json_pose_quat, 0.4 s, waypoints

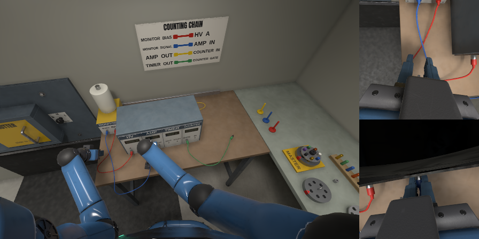R 527 160 61, 45 9 -89, 21 -98 0, 12. L 477 426 105, 50 0 -86, -1 -100 0, 26. Base. Head 0 52. Camera 97 -14 876, 62 1 -79, 0 -100 -1
{"right": {"position": [0.527, 0.160, 0.061], "rotation": [0.023, -0.966, -0.104, -0.234], "gripper": 0.012}, "left": {"position": [0.477, 0.426, 0.105], "rotation": [0.002, 0.965, -0.002, 0.262], "gripper": 0.026}, "base": [0.000, 0.000, 0.000], "head": [-0.001, 0.909]}

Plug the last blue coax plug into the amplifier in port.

{"right": {"position": [0.527, 0.161, 0.062], "rotation": [0.024, -0.966, -0.104, -0.234], "gripper": 0.026}, "left": {"position": [0.478, 0.426, 0.105]}, "head": [0.000, 0.910]}
